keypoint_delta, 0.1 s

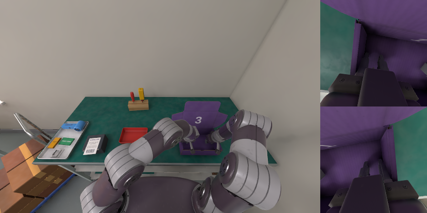R 362 740 386, 2 96 28, 100 -2 0, 29. L 179 739 389, 0 96 28, 100 1 -2, 28. Base. Head 1 44. Camera 760, 0 70 72, 100 0 0

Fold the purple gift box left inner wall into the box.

R490499500491498504500500503 L485499500509498504500499504 B500500500
